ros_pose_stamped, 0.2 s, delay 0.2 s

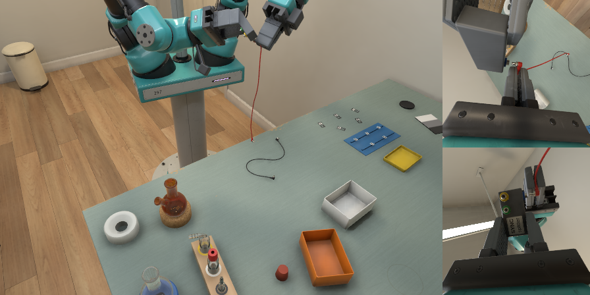R 615 -17 403, 59 76 28, -40 57 -72, 31. L 664 33 366, 26 -67 -69, -41 57 -71, 3. Camera 1284 -323 659, -70 27 -66, 37 93 -1
right_pose: {position: {x: 0.6154, y: -0.0166, z: 0.4026}, orientation: {x: -0.461, y: 0.384, z: 0.027, w: 0.800}}
right_gripper: {position: 0.0308}
left_pose: {position: {x: 0.6638, y: 0.0331, z: 0.3656}, orientation: {x: -0.249, y: 0.886, z: -0.389, w: 0.040}}
left_gripper: {position: 0.0029}

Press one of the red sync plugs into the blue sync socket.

right_pose: {position: {x: 0.6154, y: -0.0167, z: 0.4027}, orientation: {x: -0.461, y: 0.383, z: 0.026, w: 0.800}}
right_gripper: {position: 0.0008}
left_pose: {position: {x: 0.6656, y: 0.0308, z: 0.3693}, orientation: {x: -0.249, y: 0.886, z: -0.389, w: 0.040}}
left_gripper: {position: 0.0004}
